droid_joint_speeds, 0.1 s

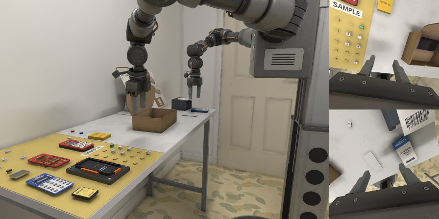R joints 104 50 -123 118 -66 -2 -2, 440 -349 115, 0 1 -100, -38 -92 -1, 80. L joints 105 38 -122 103 -52 8 -29, 546 251 146, 9 -21 -97, -6 -98 21, 50. Torso joints 783. Base. Camera 185 1013 308, 31 -93 -20, -95 -32 0

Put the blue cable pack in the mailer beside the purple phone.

[-0.17, 0.45, -0.17, -0.27, 0.14, -0.18, -1.54, 0.24, -0.01, 0.00, 0.00, -0.03, 0.01, 0.02, -0.02, 0.55, 0.000, 0.000, 0.000, 0.00]
